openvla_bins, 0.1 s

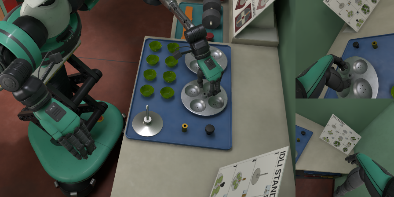R -192 100 877, 1 61 79, 85 42 -33, 96, tips 15 -12 123, 21 106 124, 4 106 125, -13 107 122, -28 104 102. L 221 -35 1294, 0 62 79, -62 -61 48, 34, tips 15 -22 124, 23 -71 125, 7 -71 125, -10 -40 66, -21 -39 60. Base. Camera 1073, -1 -61 -79

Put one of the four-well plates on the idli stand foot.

128 128 128 128 128 128 255 128 128 128 128 128 128 128 128 128 128 128 128 128 128 128 128 131 132 128 128 128 70 128 124 128 128 131 128 128 132 128 128 128 128 128 128 128 128 128 128
